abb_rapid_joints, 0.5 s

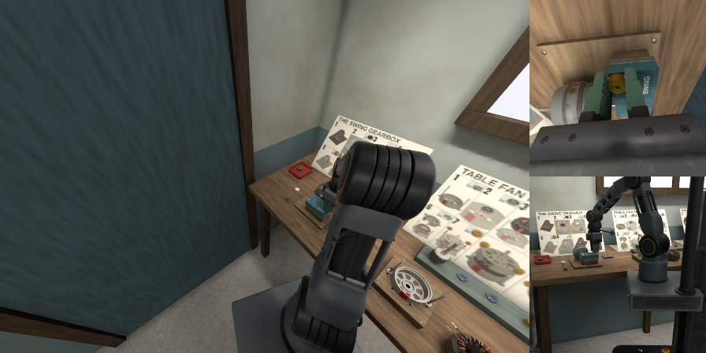R joints 39 14 118 0 48 117, 359 -244 89, 0 0 -100, -40 92 0, 19. Torso joints 396. Base. Camera 19 141 650, 70 -22 -68, -30 -95 0
MoveAbsJ [39.3,14.1,117.7,0.1,48.3,116.9], vmax, fine, tool0;
g_MoveTo 19.3;
Set_torso [395.8];
Set_base [0.0,0.0,0.0];

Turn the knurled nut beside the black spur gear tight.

MoveAbsJ [39.3,14.1,117.7,0.2,48.2,151.6], vmax, fine, tool0;
g_MoveTo 34.3;
Set_base [0.2,0.0,0.0];
